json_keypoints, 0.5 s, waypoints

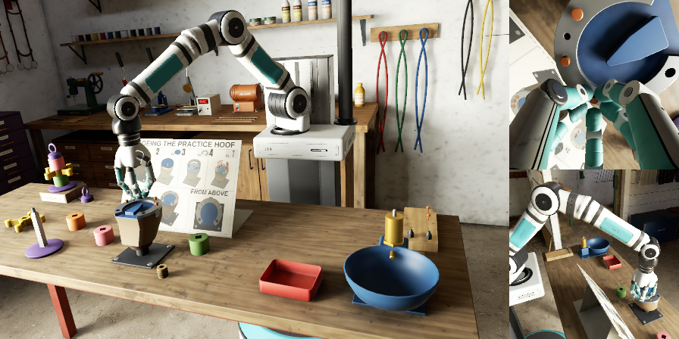R 570 -311 167, 0 0 -100, 6 -100 0, 14, tips 0 -15 147, 14 -5 147, 8 12 147, -9 12 147, -15 -5 147. Base. Camera 1463 436 596, -87 -37 -33, -36 93 -9
{"arm": {"points": [569.8, -311.4, 287.2, 568.8, -294.4, 167.3, 570.7, -328.0, 167.2], "thumb": [0.0, -15.5, 146.8], "index": [14.4, -5.0, 146.8], "middle": [8.3, 11.9, 146.9], "ring": [-8.7, 11.8, 147.3], "little": [-14.6, -4.7, 146.7]}, "base": [0.0, 0.0, 0.000]}

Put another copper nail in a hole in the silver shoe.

{"arm": {"points": [561.7, -262.4, 310.2, 568.0, -246.6, 189.8, 572.5, -286.2, 191.4], "thumb": [0.0, -17.8, 146.9], "index": [17.0, -5.7, 146.7], "middle": [10.7, 14.3, 147.0], "ring": [-10.4, 14.9, 146.5], "little": [-17.4, -5.6, 146.8]}, "base": [-0.1, 0.2, 0.000]}
